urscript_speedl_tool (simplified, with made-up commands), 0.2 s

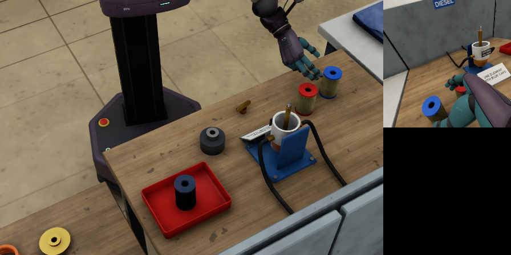R 355 1119 1173, 77 63 -10, -13 0 -99, 78, tips 15 0 124, 24 94 126, 7 94 125, -10 40 66, -21 39 59. Camera 1238, -2 77 64, 100 2 0

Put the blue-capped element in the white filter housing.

speedl(in_tool([0.003, 0.001, 0.050, 0.00, 0.00, 0.00]), a=5)
rq_move(59)
set_thumb([-0.001, 0.033, 0.005])
set_index([0.000, -0.013, 0.001])
set_middle([0.000, -0.015, 0.000])
set_ring([0.000, 0.000, 0.000])
set_little([0.000, 0.000, 0.000])
